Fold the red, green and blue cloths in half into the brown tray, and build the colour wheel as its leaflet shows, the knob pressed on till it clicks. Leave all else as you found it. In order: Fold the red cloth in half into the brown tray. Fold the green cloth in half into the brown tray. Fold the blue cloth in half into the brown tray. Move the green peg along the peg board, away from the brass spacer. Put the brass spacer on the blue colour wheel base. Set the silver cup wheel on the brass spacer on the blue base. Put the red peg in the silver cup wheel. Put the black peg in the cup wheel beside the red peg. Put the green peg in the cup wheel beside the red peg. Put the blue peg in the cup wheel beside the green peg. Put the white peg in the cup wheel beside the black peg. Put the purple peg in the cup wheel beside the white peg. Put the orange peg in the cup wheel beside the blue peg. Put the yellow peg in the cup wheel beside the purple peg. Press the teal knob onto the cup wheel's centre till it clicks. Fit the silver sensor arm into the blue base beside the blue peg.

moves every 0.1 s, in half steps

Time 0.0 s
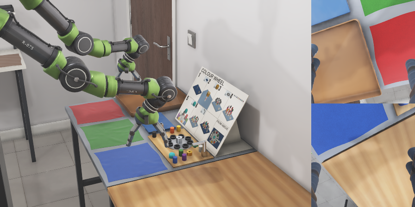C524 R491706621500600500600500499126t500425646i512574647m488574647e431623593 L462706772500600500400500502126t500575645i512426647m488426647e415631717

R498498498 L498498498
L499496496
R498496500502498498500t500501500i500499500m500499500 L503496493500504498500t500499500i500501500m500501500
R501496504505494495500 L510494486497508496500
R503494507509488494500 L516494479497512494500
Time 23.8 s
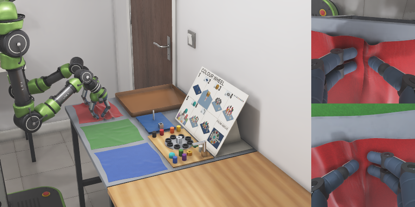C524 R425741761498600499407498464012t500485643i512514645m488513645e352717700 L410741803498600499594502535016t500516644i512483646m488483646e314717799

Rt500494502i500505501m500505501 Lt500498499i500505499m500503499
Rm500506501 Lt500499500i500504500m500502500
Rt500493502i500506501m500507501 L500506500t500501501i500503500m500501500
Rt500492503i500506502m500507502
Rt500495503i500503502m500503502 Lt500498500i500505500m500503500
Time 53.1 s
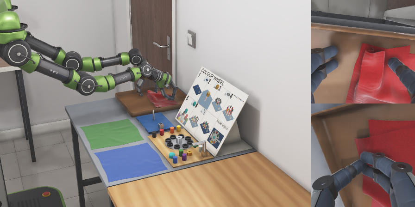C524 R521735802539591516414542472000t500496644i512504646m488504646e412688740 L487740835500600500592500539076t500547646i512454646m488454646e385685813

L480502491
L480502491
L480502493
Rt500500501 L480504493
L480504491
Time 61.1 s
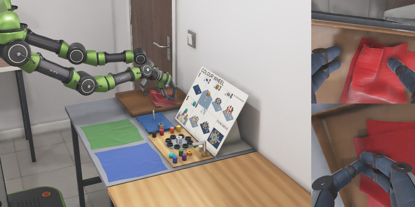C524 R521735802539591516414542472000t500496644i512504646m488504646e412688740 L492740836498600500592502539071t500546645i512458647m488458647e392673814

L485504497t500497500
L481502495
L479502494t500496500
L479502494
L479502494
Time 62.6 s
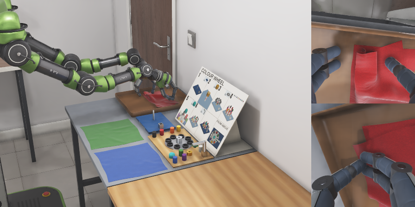C524 R521735802539591516414542472000t500496644i512504646m488504646e412688740 L483739833498600499592502539067t500542646i512458647m488458647e383688812

hold
Lt500500499
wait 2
L497502496
L499502494
L500502490t500499501
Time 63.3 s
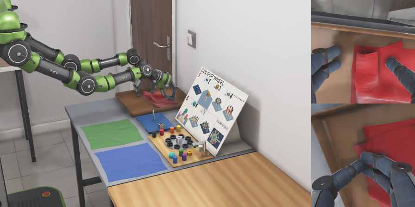C524 R521735802539591516414542472000t500496644i512504646m488504646e412688740 L483740833497600499592503539068t500543645i512458647m488458647e383688812

L500502488
L502502487
L502504487
L500504490
L499504492
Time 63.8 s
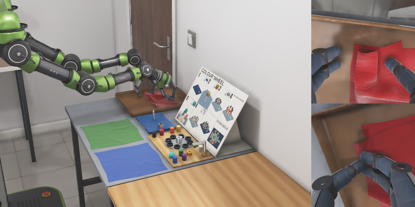C524 R521735802539591516414542472000t500496644i512504646m488504646e412688740 L484740831497600500592503539067t500542645i512458647m488458647e383688811

Lt500501501
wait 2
L496498499t500501500
Lt500500499i500501500m500501500
L496492499498498502500t500496499i500503500m500503500
L496484499498494500500t500497500i500502500
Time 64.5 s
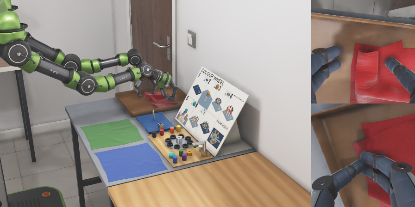C524 R521735802539591516414542472000t500496644i512504646m488504646e412688740 L484739830497600499592503539066t500542645i512459647m488459647e384687811

L498476500500492500500t500495500i500504500m500504500
L498474502500492500500
L501476506500488500500t500495500i500504500m500504500
L502480510500484500500t500488498i500509499m500509499
L505484515500480500500t500499500i500501500m500501500
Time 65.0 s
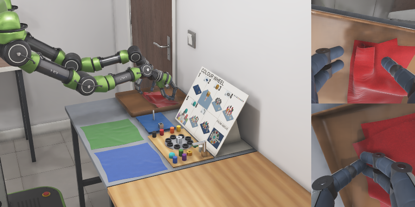C524 R521735802539591516414542472000t500496644i512504646m488504646e411688740 L484735831497600498588504547053t500535645i512464647m488464647e385686811

L505486517502480500500t500492499i500507499m500507499
L508490519502480500500t500500501i500503500m500503500
L506494519502480500500t500495500i500504500m500504500
L505502517500484500500t500487497i500510498m500510498
L503510514500488500500t500498500i500501500m500501500
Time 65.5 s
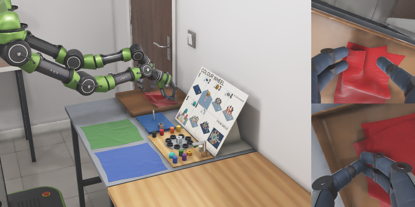C524 R521735802539591516414542472000t500496644i512504646m488504646e411688740 L486733835497600499581503559039t500527645i512471646m488471646e388681812

L503510507500492500500t500496500i500504500m500504500
L501506504502494500500t500507502i500498501m500498501
Li500499501
L498500498t500504501
L498498498500500500500
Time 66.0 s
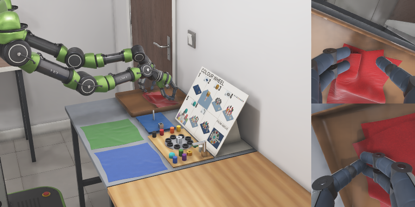C524 R521735802539591516414542472000t500496644i512504646m488504646e411688740 L487735837497600499578503563039t500529646i512473646m488473646e389679812

hold
L496498501
L496498501
hold
Li500499500
L496500499500498500500
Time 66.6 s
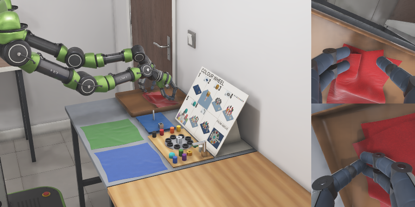C524 R521735802539591516414542472000t500496644i512504646m488504646e411688740 L487735837497600499578503563039t500529646i512472647m488473646e389679812

L496502501500494498500t500501500m500498501
L496506501502490498500i500499500
L496508501502488498500t500502500i500499500m500498500
L494508501502488498500
L494508501502490498500i500499500
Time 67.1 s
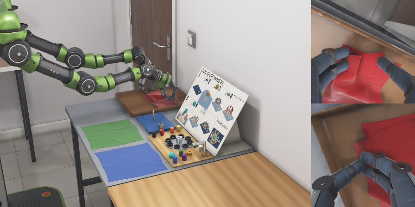C524 R521735802539591516414542472000t500496644i512504646m488504646e411688740 L487737837498600499574502568042t500530646i512471647m488471647e389679812

L494506501500492498500
L496504501500494500500
hold
hold
hold
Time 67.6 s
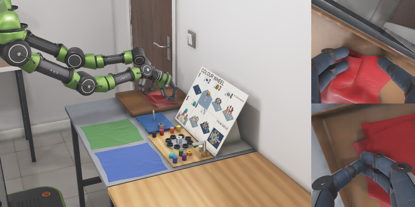C524 R521735802539591516414542472000t500496644i512504646m488504646e411688740 L487738837498600499571502571043t500531646i512471647m488471646e389679812

hold
L496498499
L496500499
L496502499
L496502499
L496502499
L496504499
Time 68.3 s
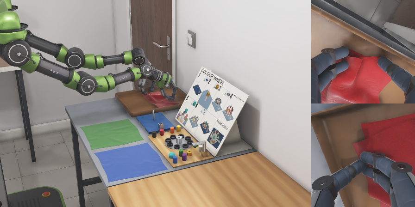C524 R521735802539591516414542472000t500496644i512504646m488504646e411688740 L487739837498600499571502571043t500531646i512471647m488471646e389679812

L498504498
L498504498
L498502498
L496502499
hold
hold
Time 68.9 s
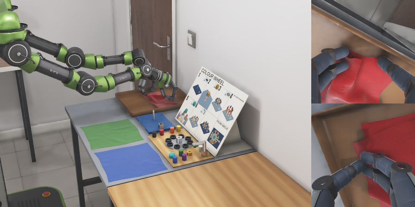C524 R521735802539591516414542472000t500496644i512504646m488504646e411688740 L487740837498600499571502571043t500531646i512470647m488471646e389678812

L496502501m500499501
L496502501498500500500
L496504501496500501500
hold
Lt500502500i500498500m500497501
L498504498500504502500t500503500
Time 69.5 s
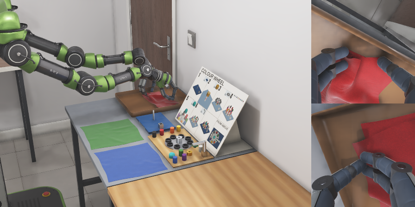C524 R521735802539591516414542472000t500496644i512504646m488504646e412688740 L487740837498600497571503571043t500530645i512470647m488470647e390678813

L498504500t500506500i500496500m500495500
L498504500500506500500t500506500i500497500m500495500
L498504500500506500500t500508500i500496500m500492500
L498504500500506500500t500507500i500497500m500493500
L498504500500506500500t500508500i500496500m500492500
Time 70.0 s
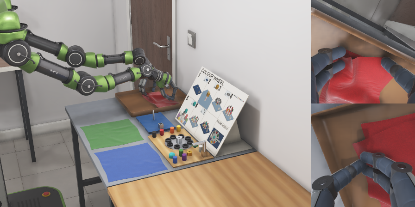C524 R521735802539591516414542472000t500496644i512504646m488504646e412688740 L488740838498600498574503568055t500537645i512466647m488464647e390676813

L498504502t500507500m500493500
L498502502502504500500t500508500i500495500m500492500
L498502502502504500500m500493500
L500504500502506500500t500507500i500494500m500492500
L500502500i500495500
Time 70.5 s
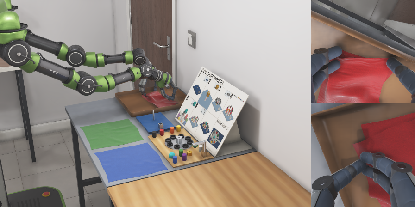C524 R521735802539591516414542472000t500496644i512504646m488504646e412688740 L489740838498600498576502565069t500545645i512460646m488457646e391676813

L498502500500504500500t500506500i500493500m500492500
L498502500500504500500i500494500
L498504502t500507500i500493500m500492500
L498504502500504500500t500505500i500496500m500498500
L498504502500504500500t500505500m500501500
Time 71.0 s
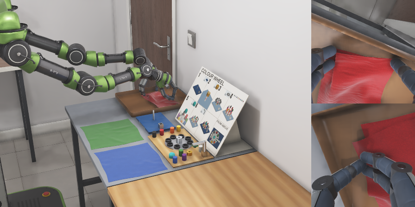C524 R521735802539591516414542472000t500496644i512504646m488504646e411688740 L490740839499600499578502563084t500551645i512452647m488449646e391674814

hold
L498504500500502500500t500501500i500501500
Rt500499500 Lt500494500i500504500m500503500
Rt500499500 Lt500489500i500507500m500506500
Rt500501500 Lt500487500i500509500m500508500
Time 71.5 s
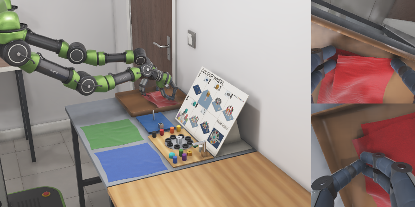C524 R521735802539591516414542472000t500495644i512504646m488504646e412688740 L490740839499600499579502562080t500549645i512453646m488452646e392672814

Rt500501500
Li500506500m500505500
Lt500496500i500505500m500504500
hold
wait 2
R502500498
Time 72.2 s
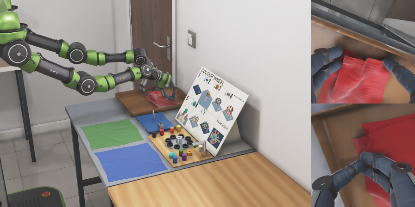C524 R521735802539591516414542472000t500496644i512504646m488504646e412688740 L490740839499600499579502562063t500540645i512461646m488460646e392672814

R506502499
R512504498
R516508497 Lt500499501
R518510497
R518510497
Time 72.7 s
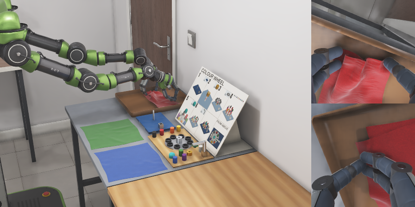C524 R523736802539591516414542472000t500496644i512504646m488504646e414683740 L490740839499600499579501562062t500540645i512462646m488460646e392672814

R514506497 L491504498
R510504498
hold
hold
hold
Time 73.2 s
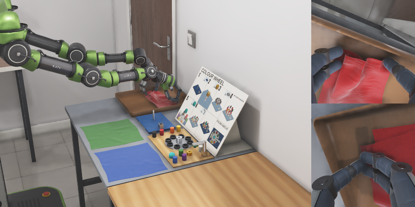C524 R526738802539591516414542472000t500496644i512504646m488504646e417678742 L490740839499600499579501562062t500540646i512462646m488460646e392673814

R495498497
hold
hold
hold
hold
R495496495
Rt500501500
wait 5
R496498499
hold
hold
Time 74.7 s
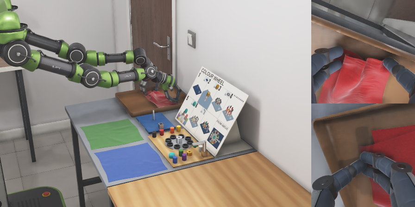C524 R526738801539591516414542472000t500496644i512504646m488504646e417679741 L490740839499600499579501562062t500540646i512462646m488460646e392673814

R498498498
hold
hold
hold
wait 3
R495500495
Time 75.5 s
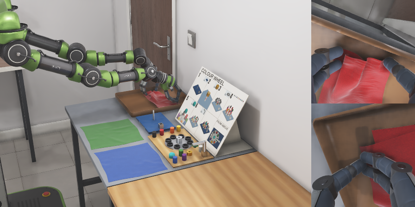C524 R526738802539591516414542472000t500496644i512504646m488504646e417678742 L490740839499600499579501562062t500540646i512462646m488460646e392673814

R495500493
R496500489
R496498489
R496498489
R496500489
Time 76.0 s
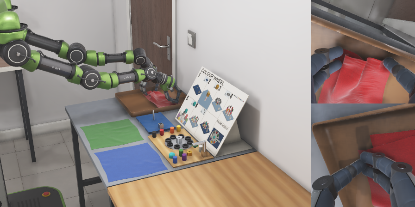C524 R526738800539591516414542472000t500496644i512504646m488504646e417680740 L490740839499600499579501562062t500540646i512462646m488460646e392673814

R496500489
R496500489
R494498489t500505498i500496498m500495498
R496498489t500514492i500488494m500488494
R496500489t500522486i500482490m500481490
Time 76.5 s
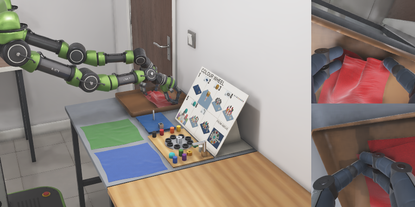C524 R526739798539591516414542472000t500498643i512503645m488503645e416683739 L490740839499600499579501562062t500540646i512462646m488460646e392673814

R496500489t500522486i500482490m500481490
R496500491t500520487
Rt500517490i500485492m500485492
R497498496
Rt500518488i500484491m500483491
Rt500519488
Rt500516489i500486492m500486492
R496498501t500510494i500491495m500491495
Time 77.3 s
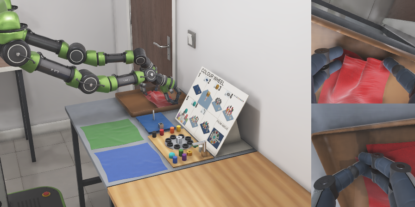C524 R526739796539591516414542472000t500500642i512502645m488501645e415685738 L490740839499600499579501562062t500540646i512462646m488460646e392673814

R497496505t500504497i500496498m500496498
R498494511t500499501i500501500m500500499
R497492519t500508496i500493497m500493497
R498492521t500517489i500485492m500485492
R498494521t500520486i500482490m500482490
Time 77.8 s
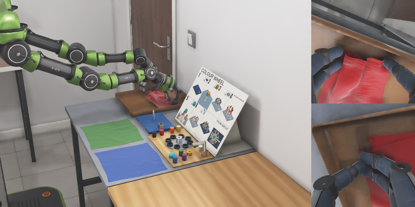C524 R526739800539591516414542472000t500500642i512502645m488502645e416682740 L490740839499600499579501562062t500540646i512462646m488460646e392673814

R496498513t500520487m500482490
R497500507t500518489
R496504501t500515491i500487493m500486493
R498504498t500509495i500491496m500491496
R496504499t500504498i500496498m500496498
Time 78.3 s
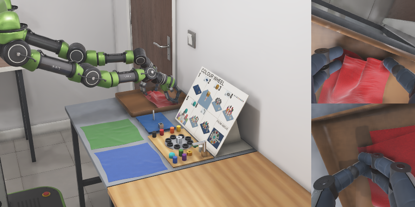C524 R526739801539591516414542472000t500500641i512501645m488501645e417678742 L490740839499600499579501562062t500540646i512462646m488460646e392673814

Rt500498501i500501501m500501500
Rt500499500i500499500m500499500
Rt500510494i500491495m500491495
Rt500519487i500483490m500483490
Rt500520487m500483490
Rt500518489
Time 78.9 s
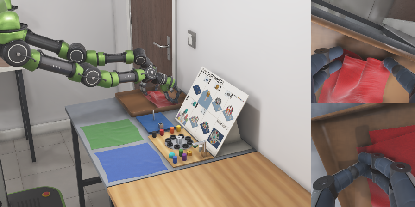C524 R526740802539591516414542472000t500501640i512501644m488501644e417678742 L490740839499600499579501562062t500540646i512462646m488460646e392673814

Ri500485492
R497498496t500517490
hold
R497498496t500512493i500488494m500488494
Rt500517490i500484492m500484492
R498500498
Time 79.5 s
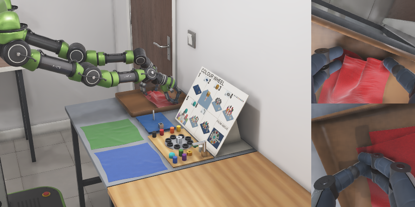C524 R526740801539591516414542472000t500501641i512501645m488501645e418677742 L490740839499600499579501562062t500540646i512462646m488460646e392673814

Rt500517489i500484491m500484491
hold
Rt500517489m500484491
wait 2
R493498497
R491500496
